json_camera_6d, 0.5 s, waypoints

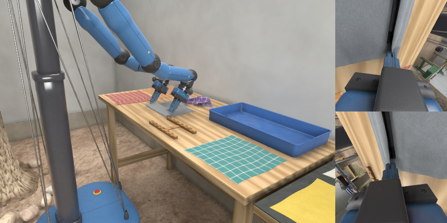R 24 -9 1397, -48 88 -3, 69 40 61, 2. L -94 -69 1568, -48 87 -2, -69 -39 -61, 2. Base. Camera 478, 1 -95 -32
{"right": {"position": [0.024, -0.009, 1.397], "rotation": [-0.543, -0.277, 0.792, 0.686, 0.396, 0.610], "gripper": 0.002}, "left": {"position": [-0.094, -0.069, 1.568], "rotation": [0.543, 0.285, -0.790, -0.686, -0.392, -0.613], "gripper": 0.002}, "base": [0.000, 0.000, 0.000]}

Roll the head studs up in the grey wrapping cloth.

{"right": {"position": [0.027, -0.003, 1.401], "rotation": [-0.544, -0.283, 0.790, 0.671, 0.418, 0.612], "gripper": 0.005}, "left": {"position": [-0.092, -0.064, 1.572], "rotation": [0.543, 0.289, -0.789, -0.674, -0.410, -0.614], "gripper": 0.005}, "base": [0.000, 0.000, 0.000]}
